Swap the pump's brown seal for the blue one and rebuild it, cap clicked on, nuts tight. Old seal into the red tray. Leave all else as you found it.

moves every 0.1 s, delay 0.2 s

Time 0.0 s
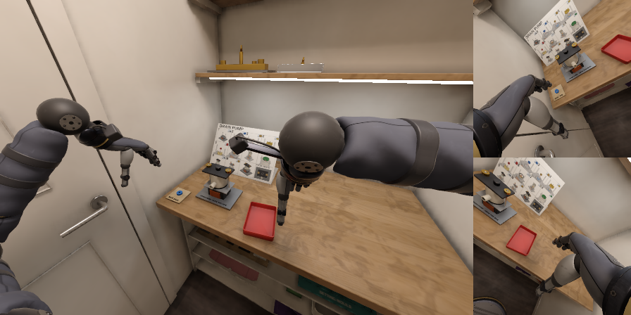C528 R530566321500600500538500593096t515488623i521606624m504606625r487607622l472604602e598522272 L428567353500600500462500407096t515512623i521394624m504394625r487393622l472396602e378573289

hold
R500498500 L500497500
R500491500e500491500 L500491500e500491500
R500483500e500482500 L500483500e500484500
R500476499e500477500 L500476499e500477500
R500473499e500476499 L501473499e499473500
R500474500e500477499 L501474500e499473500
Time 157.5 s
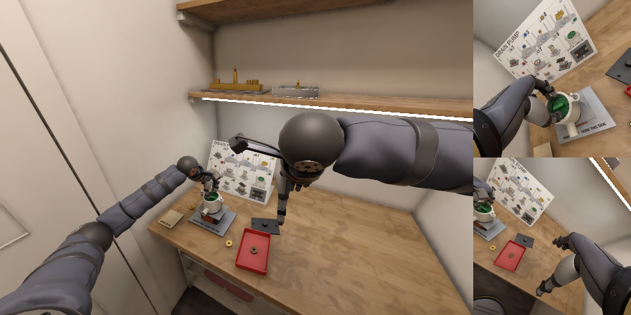C528 R530566321500600500538500593096t515488623i521606624m504606625r487607622l472604602e598522272 L474619389500600500461500408033t515478625i524430626m506429626r490460566l479461560e408594314

L502491499
L506484499500499500500
L519481496500497500500
L533484494500496500500
L544497492500494501500
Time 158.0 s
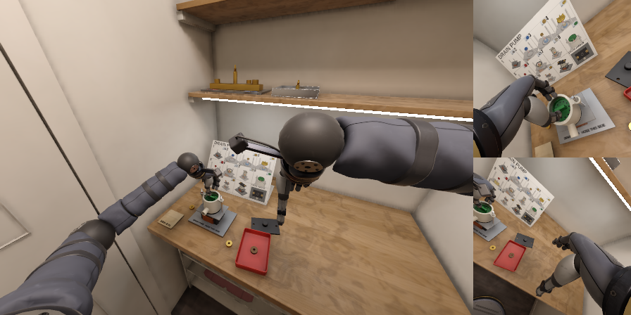C528 R530566321500600500538500593096t515488623i521606624m504606625r487607622l472604602e598522272 L477613388500600500463500407030t515476625i524431626m506430625r490460566l479461560e411593316

L547511492500493501500
L547520492500494500500
L545523492500494500500
L543526492500494500500
L542527492500494500500
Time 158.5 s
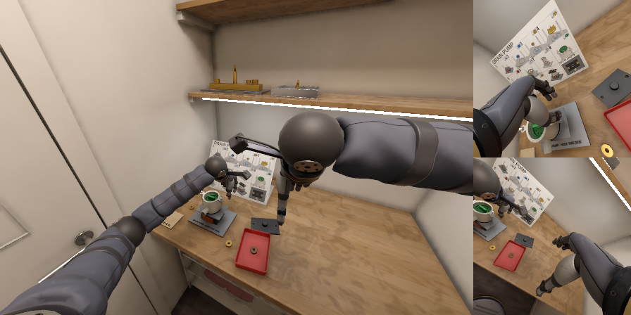C528 R530566321500600500538500593096t515488623i521606624m504606625r487607622l472604602e598522272 L501619384500600500473500404030t515476625i524431626m506430626r490460566l479461560e429599322

L542529492500494500500e533511500
L541531492501494500500
L540532493501495500500
L538532493500495500500
L533530494500495499500
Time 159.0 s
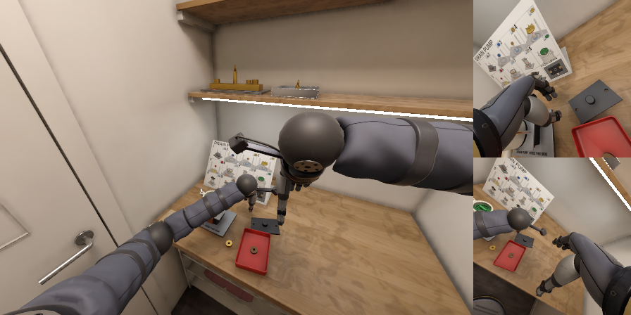C528 R530566321500600500538500593096t515488623i521606624m504606625r487607622l472604602e598522272 L523634380499600500484500401030t515476625i524431626m506430626r490460566l479461560e448605321

L527527494500496499500
L518520496501498500500
L509513498501499500500
L503506499
L501502499
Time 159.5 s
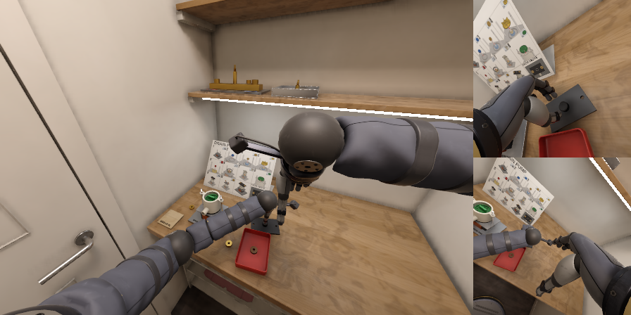C528 R530566321500600500538500593096t515488623i521606624m504606625r487607622l472604602e598522272 L535647378500600500490500401030t515476625i524431626m506430626r490460566l479461560e460609318

hold
hold
L500508500
L500517500
L500520500
L500517500
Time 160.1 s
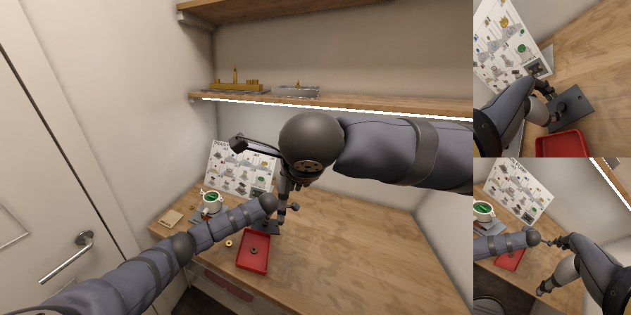C528 R530566321500600500538500593096t515488623i521606624m504606625r487607622l472604602e598522272 L535650377500600500490500401030t515476625i524431626m506430626r490460566l479461560e460611317

L500511500
hold
hold
hold
Lt500494500i500506500m500505500
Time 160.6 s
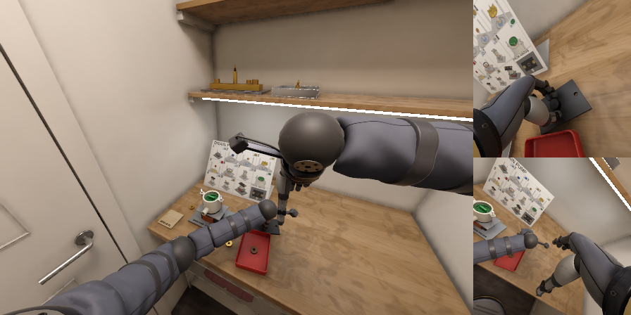C528 R530566321500600500538500593096t515488623i521606624m504606625r487607622l472604602e598522272 L536656378500600500490500401030t515476625i524431626m506430626r490460566l479461560e461612316

hold
Lt500494500i500506500m500506500
Lt500500499i500502500m500506500
Lm500506499
Lt500490497i499506498m500503498l500500499
Lt501482496i499508498m500503498r500500497l500500497
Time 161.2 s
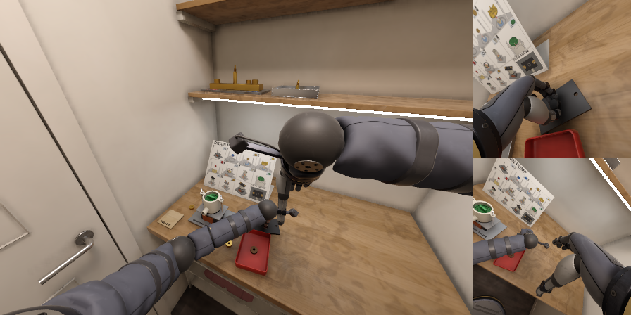C528 R530566321500600500538500593096t515488623i521606624m504606625r487607622l472604602e598522272 L536655378500600500490500401022t515474625i524436626m506438626r490460566l479461560e461612316

Lt501483496
Lt502483496i498508498m500505498r500500497l501500497
Lt502485496i498509497m500507497r500500497l501500498
L500499500l500500498
L500497500r500500497l500500498
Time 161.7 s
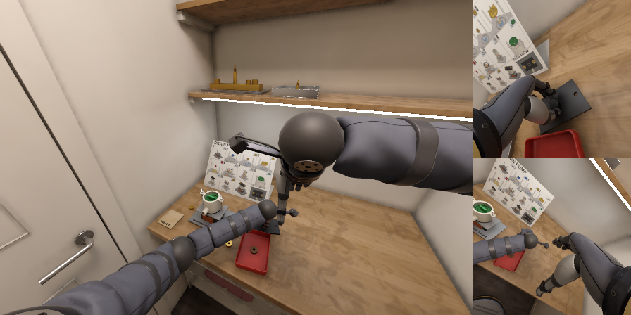C528 R530566321500600500538500593096t515488623i521606624m504606625r487607622l472604602e598522272 L536656378500600500490500401019t515470624i524436626m506437625r490460562l479461556e461612316

L500487500
L500471500r500499497l500499498e498489509
L498457500
L494450500t502484495i498510497r500499498l500499498
L488448501499502500500t502482495i498511497m500508497r500499498
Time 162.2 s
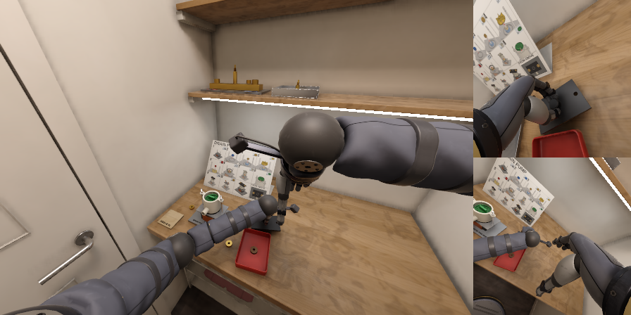C528 R530566321500600500538500593096t515488623i521606624m504606625r487607622l472604602e598522272 L535645378500600501490501401018t515470625i524437626m506437625r490459558l479460553e459608318

L480448504499504500500t502480493i498512496l500499499
L470453506500505501500t502479493m500509496r499499499l500499499
L462459507500506501500r499498499
L456465508500507500500e462485507
L452471509499508500500e457486504
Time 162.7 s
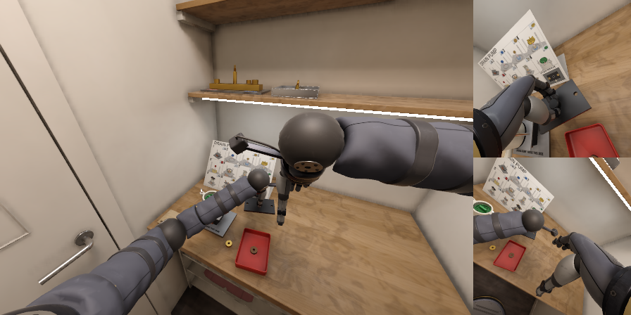C528 R530566321500600500538500593096t515488623i521606624m504606625r487607622l472604602e598522272 L523620380500600500483500401018t515470624i524437626m506437625r490458556l478458551e450601324

L449477510499508500500
L447483510500509500500
L446488510500509500500
L445492510500509500500
L447496509500509500500
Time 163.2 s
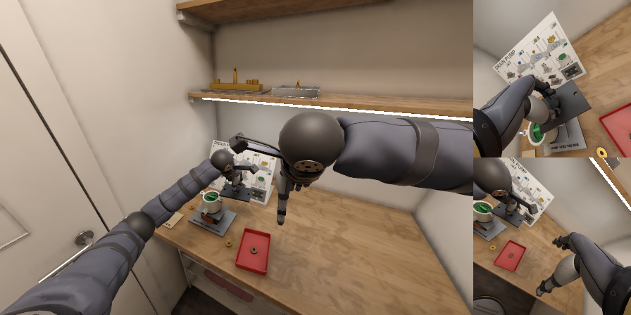C528 R530566321500600500538500593096t515488623i521606624m504606625r487607622l472604602e598522272 L496608385500600500468500405018t515470624i524437626m506437625r490457556l478458551e426595323

L451500509500508500500
L462504507499506500500
L476506505500504500500
L489505502500502500500
L496502501
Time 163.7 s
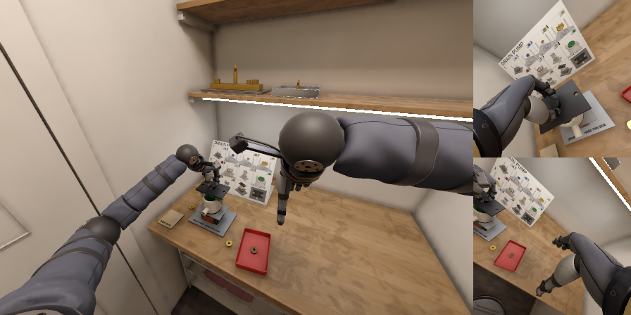C528 R530566321500600500538500593096t515488623i521606624m504606625r487607622l472604602e598522272 L474609389500600500456500410018t515470624i524437626m506437625r490457556l478458551e410592316

L500500500
hold
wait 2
L500503499
L501507499501500501500
L500509499
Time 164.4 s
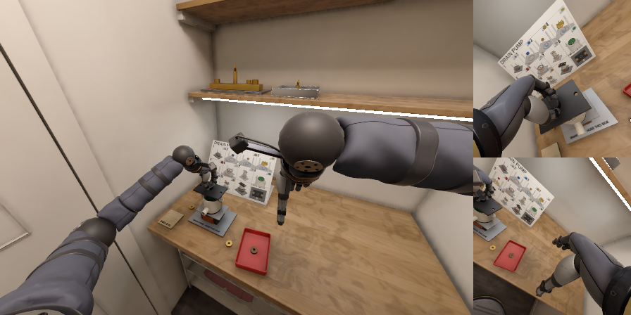C528 R530566321500600500538500593096t515488623i521606624m504606625r487607622l472604602e598522272 L473610389500600500455500410018t515470624i524437626m506437625r490457556l478458551e409593315

L500510499501500500500
L500511500t503480494
L500513500
L500512499
L500508499
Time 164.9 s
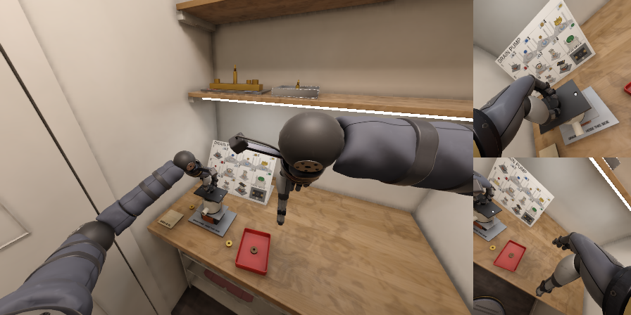C528 R530566321500600500538500593096t515488623i521606624m504606625r487607622l472604602e598522272 L473615389500600501455501410018t515470625i524437626m506437625r490457556l478458551e408595314

hold
L500501500
hold
hold
Lt502489497i499506498m500504498
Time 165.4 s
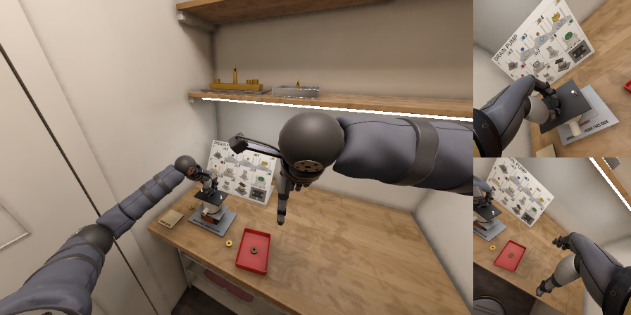C528 R530566321500600500538500593096t515488623i521606624m504606625r487607622l472604602e598522272 L472619389500600501455501411018t515470625i524437626m506437625r490457556l478458551e408596313

L500500500499500500500t500501500i500501500m500501500
Lt500502500i500499500m500499500
L500498500t500503500i500497500m500497500
L500487500t500503500i500496500m500496500
L498477501t500505500i500494500m500494500r500501502l500501501
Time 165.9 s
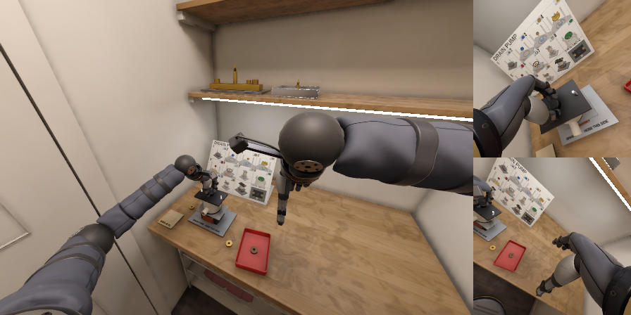C528 R530566321500600500538500593096t515488623i521606624m504606625r487607622l472604602e598522272 L472618389500600500455500411023t515473625i525435626m506435625r490457556l478458551e408595313

L484477508500504500500i499496500m500496500r501504504l501503503
L469485515500508500500t500502500r500501505l500501504
L459498521500510500500r500501503l501501503
L458511521500510500500r500499505l500499504
L461523520500509500500l501501504
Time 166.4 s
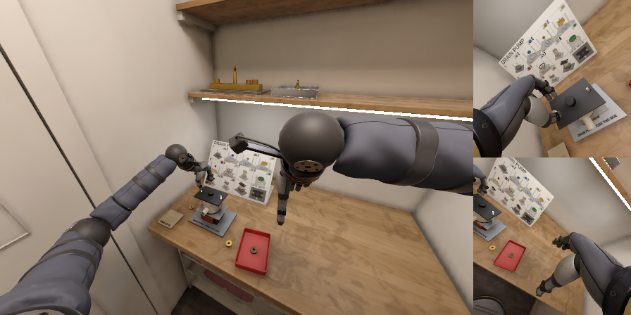C528 R530566321500600500538500593096t515488623i521606624m504606625r487607622l472604602e598522272 L461610395499600500447500415033t515477625i524430626m506430625r490459560l478460555e405590314

L466531517500508500500l501501504
L473539514500507500500r500500502
L479543511500505500500l500500501
L484547508500504500500r500501501
L489547506
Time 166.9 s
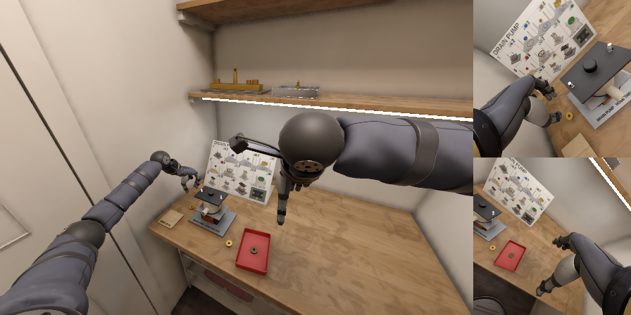C528 R530566321500600500538500593096t515488623i521606624m504606625r487607622l472604602e598522272 L445628403500600499436500423033t515477625i524430626m506430625r490459565l479461559e405593312

L493544503501501500500
L497537502501501500500
L499526500
L500515500
L500507500
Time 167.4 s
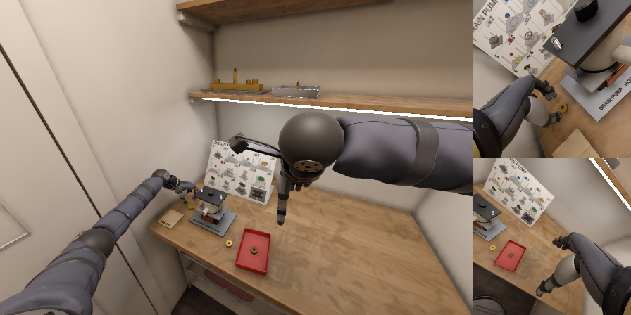C528 R530566321500600500538500593096t515488623i521606624m504606625r487607622l472604602e598522272 L441649405500600500433500425033t515477625i524430626m506430625r490460566l479461560e409599312

hold
L500500499
hold
L500500500
L500506501
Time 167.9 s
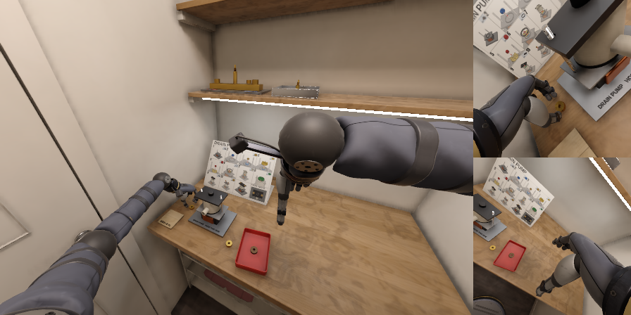C528 R530566321500600500538500593096t515488623i521606624m504606625r487607622l472604602e598522272 L441651405500600500434500425033t515477625i524430626m506430625r490460566l479461560e410600311

L501514501
L501517501
L500515500
L500508500
hold
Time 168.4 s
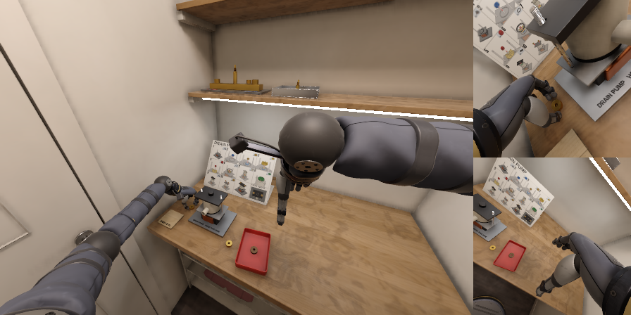C528 R530566321500600500538500593096t515488623i521606624m504606625r487607622l472604602e598522272 L441657406500600500434500425033t515477625i524430626m506430625r490460566l479461560e412601312

hold
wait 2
Lt500494500i500507500m500505500
hold
Lt500494500i500507500m500505500
Lt500499499i500502499m500505500
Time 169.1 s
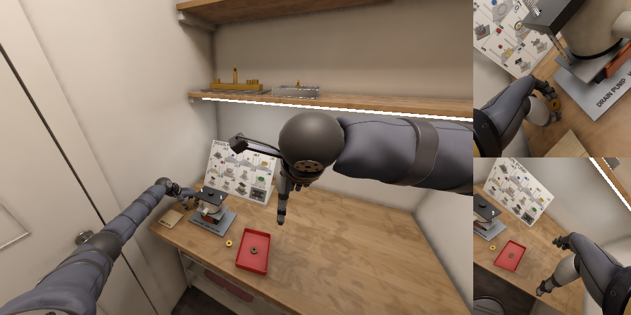C528 R530566321500600500538500593096t515488623i521606624m504606625r487607622l472604602e598522272 L441657406500600500434500425024t515473625i524435626m506434625r490460566l479461560e412602312

Lm500505500
Lt501494499i500505499m500501499
Lt501488498i499506499m500501499r500500498l500499498
Lr500500497l501500497
Lm500503499r500500497l501499497
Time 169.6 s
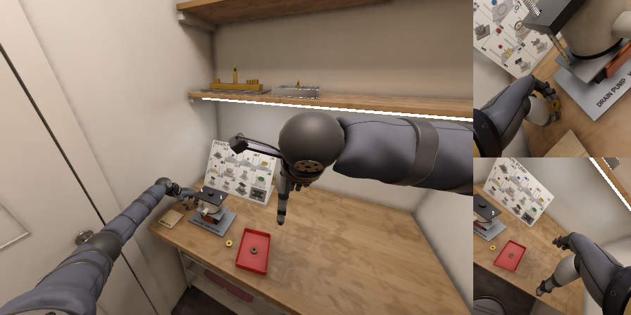C528 R530566321500600500538500593096t515488623i521606624m504606625r487607622l472604602e598522272 L441657406500600500434500425022t515473625i524437626m507436625r490460565l478461559e412602312

Li499506498m500504498r500500497l501499497
L500499500r500500497
L500497500r500500497l500500498
L500490500r500500497l500500498
L500481500l500500498e492491500
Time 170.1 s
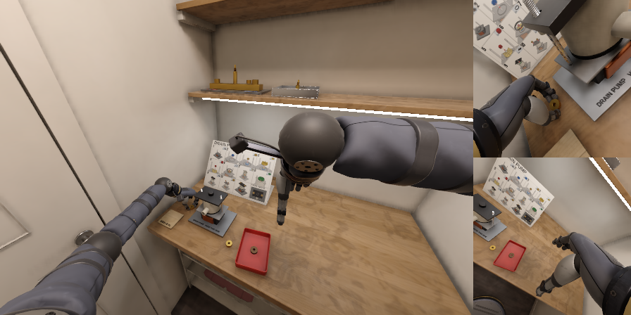C528 R530566321500600500538500593096t515488623i521606624m504606625r487607622l472604602e598522272 L441657406500600500434500425021t514472625i524437626m507436625r490460560l479460555e412602312

L501470499t502489497r500499498l500499498
L502460499i499507499r500499498l500499498
L504454498500499500500
L506452497500497500500i499507498m499504498r499499499l500499499
L510453494499496500500
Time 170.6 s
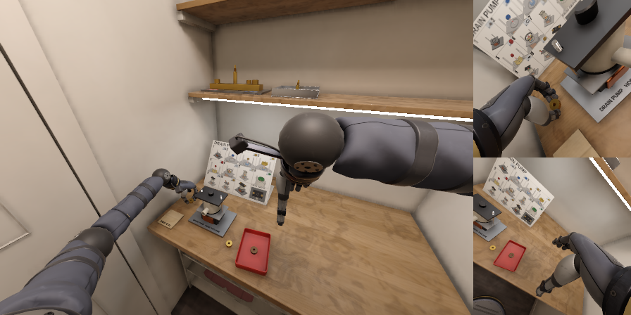C528 R530566321500600500538500593096t515488623i521606624m504606625r487607622l472604602e598522272 L442640405500600501434500425021t515472624i524436626m507436625r490459557l478459551e407596312

L513453492499495500500t502487497i499508498m500505499r500499499
L518455490500493500500r500499499
L524460487500490500500
L527468486500489500500i498508497m500505498
L528478485500489500500
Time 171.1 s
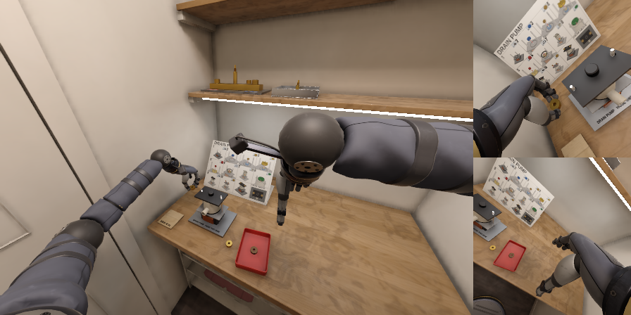C528 R530566321500600500538500593096t515488623i521606624m504606625r487607622l472604602e598522272 L450617401500600500444500417020t515471625i525437626m507436625r490457556l478458551e403590313

L523489488500491500500
L515499492499494500500
L507504496
hold
hold
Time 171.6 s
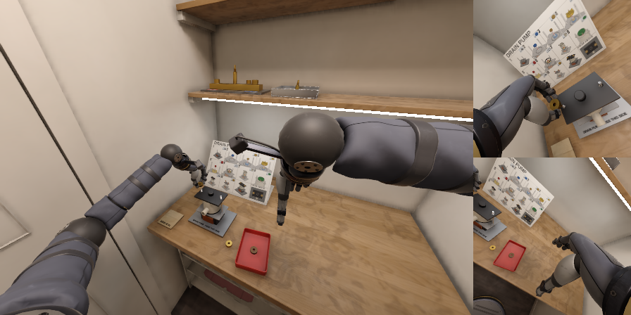C528 R530566321500600500538500593096t515488623i521606624m504606625r487607622l472604602e598522272 L460612396500600500455500411020t515472625i524437626m507436625r490457556l478458551e405590314

hold
hold
L501503500
L502507501
L501510501
L500510500
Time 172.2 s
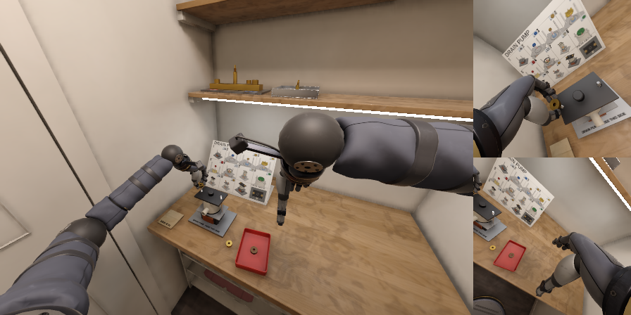C528 R530566321500600500538500593096t515488623i521606624m504606625r487607622l472604602e598522272 L460613396500600500455499411020t515472625i524437626m507436625r490457556l478458551e405591313

L500509499
L500506499
L501503500
hold
hold
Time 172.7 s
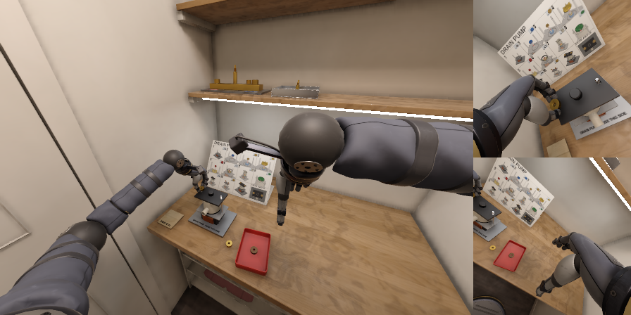C528 R530566321500600500538500593096t515488623i521606624m504606625r487607622l472604602e598522272 L460617396500600500455499411020t515472625i524437626m507436625r490457556l478458551e405592312

Lt501490498i499505499m500503499
Lt500497500i500502500m500501500
Lt500501500i500499500m500499500
Lt500502500i500498500m500498500
Lt500503500i500497500m500496500
Lt500504500i500496500m500496500
Lt501505500i500493500m500494500r500500503l501502502
Lt501503499r500501504l500501503
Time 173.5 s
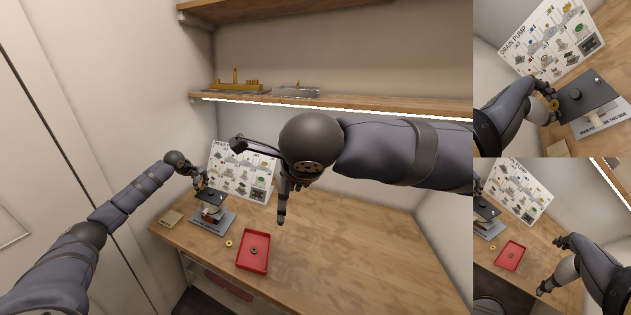C528 R530566321500600500538500593096t515488623i521606624m504606625r487607622l472604602e598522272 L461617396500600500455499411028t514476625i524433626m507432625r490457556l478458551e405592313

Lr500502507l501502506
Lr500501504l500501504
L500500497r500500503
L504501486r500500502l500500502
L510502479r500500502
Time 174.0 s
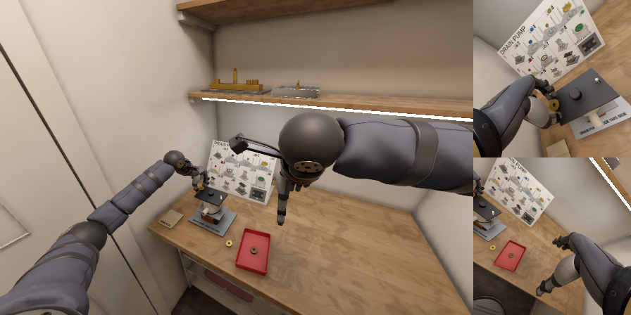C528 R530566321500600500538500593096t515488623i521606624m504606625r487607622l472604602e598522272 L461618395500600500455499411036t515479624i524428626m507428625r490459563l478460557e405592312

L515501498r500500502
L514501522500500500500l500500501
L494500532r500501501
L471501524r500501501
L463500499t496497500l501500501
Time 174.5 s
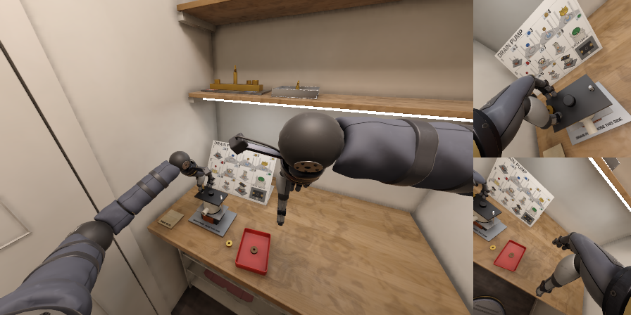C528 R530566321500600500538500593096t515488623i521606624m504606625r487607622l472604602e598522272 L465618398500600499455499411039t519481624i524428626m507428625r490459565l478461559e409593315

L469500477
L502501469t495494500e478497483
L530500476t499499500
L540501498i500509499
L531500520i499512498
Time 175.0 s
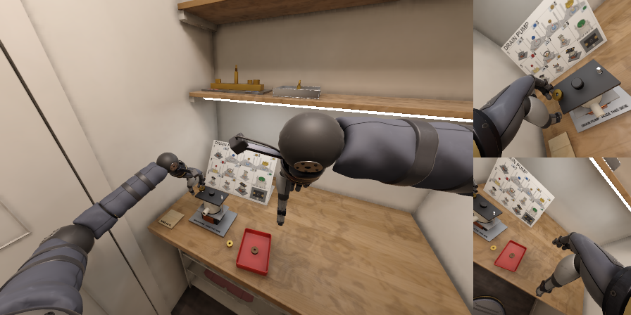C528 R531566321500600500538500593096t515488623i521606624m504606625r487607622l472604602e600522271 L460618391500600501456501410042t514478625i524419626m505423626r490460566l479461560e402592309

L498497530i500503499m500504499
L470500523i500499500
L460501499
L468501478t489493499
L503501469t495495499
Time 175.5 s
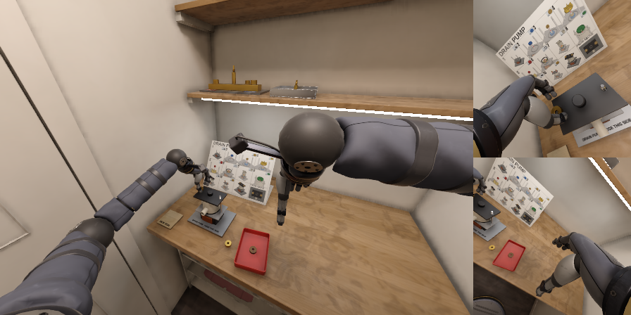C528 R530566321500600500538500593096t515488623i521606624m504606625r487607622l472604602e597522273 L457618399500600500456500410040t519483625i524428625m506428625r490460566l479461560e404592313

L531500476t499499500
L541500498i501509499
L531500520t501500500i501512499
L498498530i500503500
L469500523i500499500
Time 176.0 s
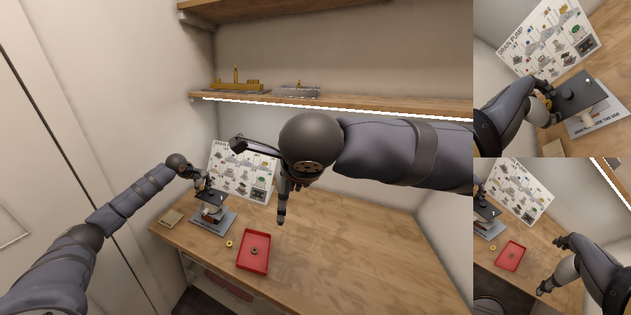C528 R530566321500600500538500593096t515488623i521606624m504606625r487607622l472604602e597522272 L466618395500600500455500410036t515479624i524429625m506427625r490460566l479461560e407593314

L460501499
L468501478
L503501470t495495499
L531499476t499499500
L541500498i501508499
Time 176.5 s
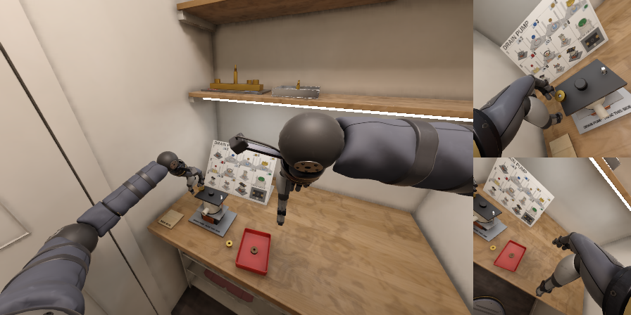C528 R531566321500600500538500593096t515488623i521606624m504606625r487607622l472604602e599522272 L456618393500600501456501410040t515479624i523420626m506428625r490460566l479461560e401591308

L531500520i500512499
L498498530i500503500
L469500523
L460501499i500499500
L469502478t489493499i500499500
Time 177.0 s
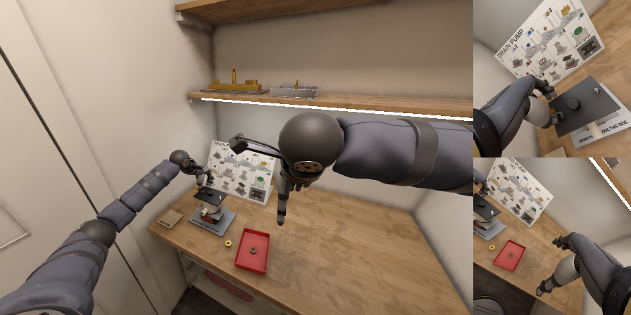C528 R530566321500600500538500593096t515488623i521606624m504606625r487607622l472604602e597522273 L461618400500600499455499411042t526485625i524429625m506428625r490460566l479461560e407593315

L503501470t495495499
L531499476t499499500
L541500498i501508499
L531500520i500512499
L498498530i500503500
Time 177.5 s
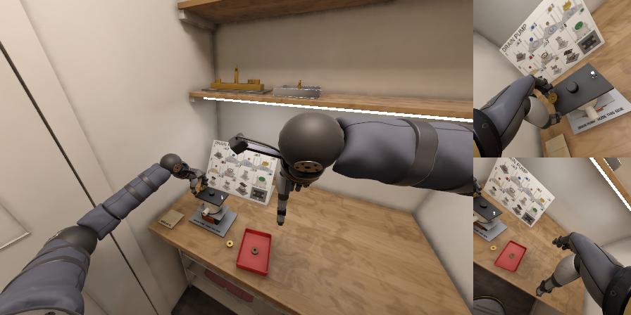C528 R530566321500600500538500593096t515488623i521606624m504606625r487607622l472604602e599522272 L464619392500600500456500410039t514479624i524426625m506424626r490460566l479461560e405594310

L469500523i500500501
L460501499e475490487
L469501478t489492499i500499500
L503501469t496495499
L532500476t499499500
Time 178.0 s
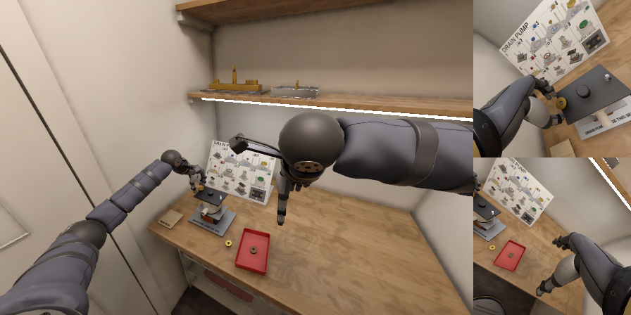C528 R530566321500600500538500593096t515488623i521606624m504606625r487607622l472604602e599522272 L455618396500600500455500410037t515480624i524428626m506428625r490460566l479461560e401591310

L541500499i501509499
L531500520t501500500i501512498
L497498530i500503499
L469500523i500499500
L461501499
